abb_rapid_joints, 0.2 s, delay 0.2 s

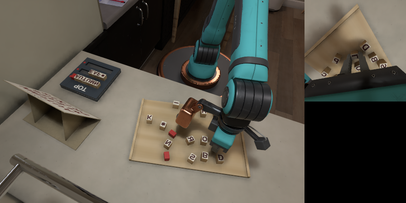R joints 2 12 101 0 67 111, 755 -23 813, 0 0 -100, 92 -39 0, 21. Camera 1045 -190 1363, -61 -8 -79, -15 99 2
MoveAbsJ [1.9,12.1,100.7,0.1,67.1,111.2], vmax, fine, tool0;
g_MoveTo 20.8;

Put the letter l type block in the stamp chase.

MoveAbsJ [2.1,11.3,98.9,0.1,69.8,110.2], vmax, fine, tool0;
g_MoveTo 0.0;
